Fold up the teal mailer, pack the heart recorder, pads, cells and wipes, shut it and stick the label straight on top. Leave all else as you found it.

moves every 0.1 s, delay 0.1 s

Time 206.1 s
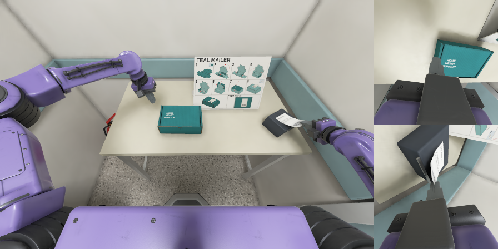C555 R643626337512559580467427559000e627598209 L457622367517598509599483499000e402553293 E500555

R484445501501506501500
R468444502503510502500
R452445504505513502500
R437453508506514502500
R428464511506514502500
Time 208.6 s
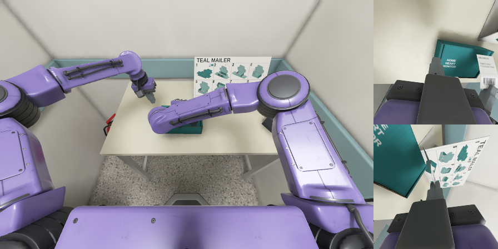C555 R505615352551545573500414552000e553557304 L457622367517598509599483499000e402553293 E500555

hold
hold
hold
hold
R500508500 L514502499499500501500
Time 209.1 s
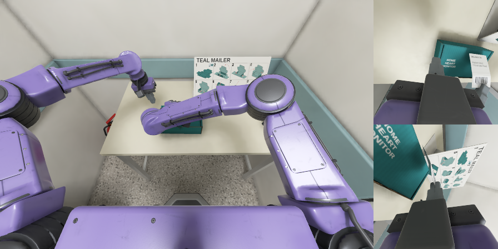C555 R500616352551545574500414552000e549558304 L457622367517598509599483499000e402553293 E500555

R500516500 L529504499498501503500
R501521498 L547506499497501506500e539498519
R501522495 L558507500497501507500e549500522
R501522491 L564507499497501508500e558502522
R500521489 L565508499497501508500e563505519
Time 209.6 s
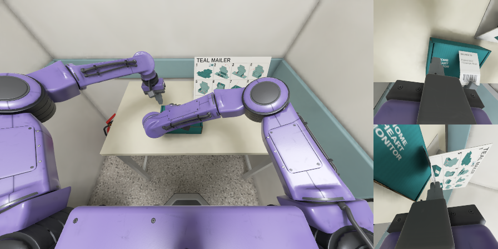C555 R500621352551545574500414552000e548560304 L469624367512599506599488499000e413553298 E500555

R500521489 L565510498497501508500e567509516
R500521490 L561513498497500507500e565515513
R500522491 L547522498497500505500
R500522493 L529530498
R500515496e497510501 L512530498
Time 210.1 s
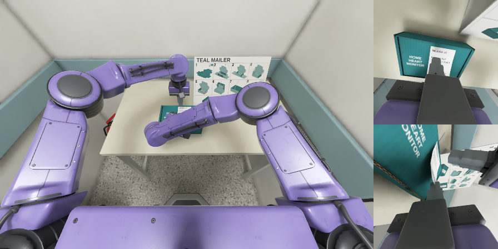C555 R500630347551545574500414552000e545564305 L494628366501600501600499499000e438557305 E500555

R499508498 L504525499
L501518499
L501514500
L500508500
L500506500
